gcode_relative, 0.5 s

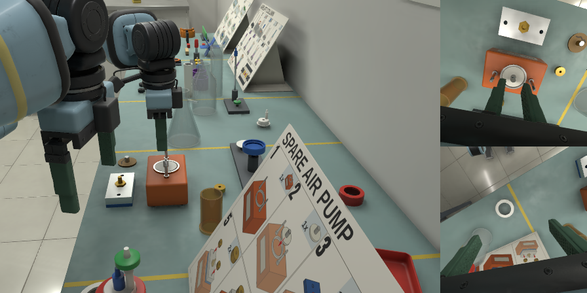R 456 63 207, 0 0 -100, 0 100 0, 110. L 469 354 124, 0 0 -100, -27 96 -1, 26. Base. Camera 695 -375 494, -13 88 -45, 99 15 2

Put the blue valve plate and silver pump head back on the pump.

T2 G91 G1 X-67.3 Y-19.6 Z-41.5 A0.1 B0.3 C0.0 S109.7
